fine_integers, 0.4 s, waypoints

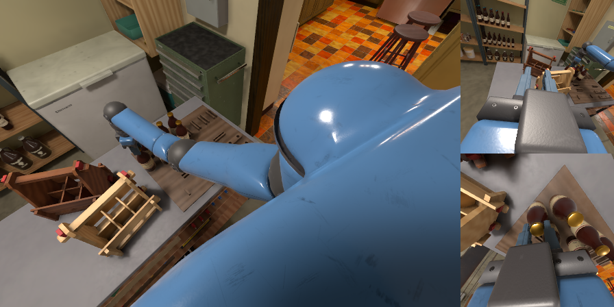R 698 -103 180, 5 7 -100, 80 -60 0, 29. L 271 402 445, 96 -24 -13, -24 -97 5, 26. Base. Camera 79 -50 878, 37 -39 -84, -72 -69 0
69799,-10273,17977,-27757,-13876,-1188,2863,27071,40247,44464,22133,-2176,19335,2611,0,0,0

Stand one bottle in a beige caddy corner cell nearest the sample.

68802,-554,29464,-29468,-10390,-1532,0,27002,40267,44476,22126,-2178,19345,2611,15,17,3
